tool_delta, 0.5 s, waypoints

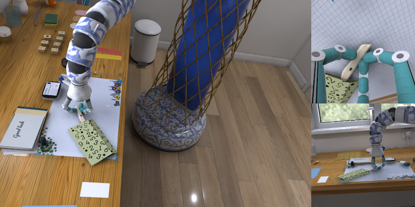R -157 827 712, 0 100 0, 86 0 51, 9, tips 0 -21 133, 7 5 133, -7 5 133. Camera 1583, 14 71 69, 98 -19 0

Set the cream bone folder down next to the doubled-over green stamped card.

R473498500500500500491t500505498i496497497m504496497
